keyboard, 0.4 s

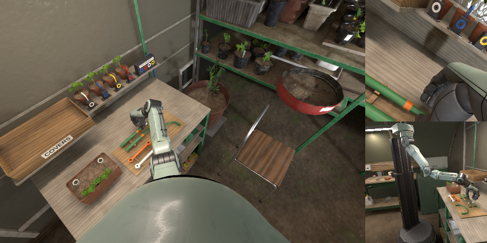R -263 865 590, -5 100 -7, -79 0 62, 26, tips 20 34 149, 27 79 150, 5 79 150, -16 79 145. Base. Camera 929, 0 81 58, 100 0 0

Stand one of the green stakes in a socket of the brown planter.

> f24
